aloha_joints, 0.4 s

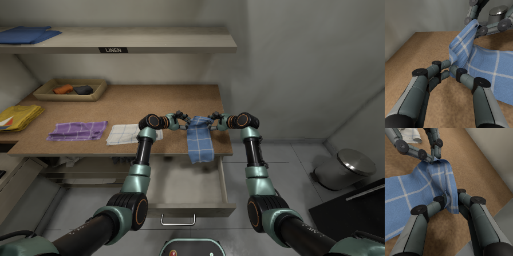R joints 24 -2 84 36 -68 12, 676 -88 877, 58 58 -58, 82 -38 44, 0, tips 0 -5 146, 12 4 147, -12 4 147. L joints 26 -8 78 38 -62 11, 685 27 877, 58 -65 -50, -82 -43 -38, 0, tips 0 11 146, 12 -4 147, -12 -5 147. Torso joints 674. Base. Head 0 48. Camera 133 0 1434, 67 0 -74, 0 -100 0
[0.448, -0.142, 1.358, 0.662, -1.087, 0.189, 0.00, 0.000, 0.011, 0.146, 0.012, -0.004, 0.147, -0.012, -0.005, 0.147, 0.422, -0.039, 1.467, 0.631, -1.190, 0.202, 0.00, 0.000, -0.005, 0.146, 0.012, 0.004, 0.147, -0.012, 0.004, 0.147, 0.674, 0.000, 0.000, 0.000, -0.001, 0.837]

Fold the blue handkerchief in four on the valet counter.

[0.379, -0.149, 1.455, 0.663, -1.111, 0.159, 0.00, 0.000, -0.017, 0.130, 0.012, 0.018, 0.135, -0.012, 0.017, 0.135, 0.364, -0.034, 1.552, 0.644, -1.203, 0.173, 0.00, 0.000, 0.021, 0.130, 0.012, -0.016, 0.136, -0.012, -0.018, 0.135, 0.674, 0.000, 0.000, 0.000, -0.001, 0.837]
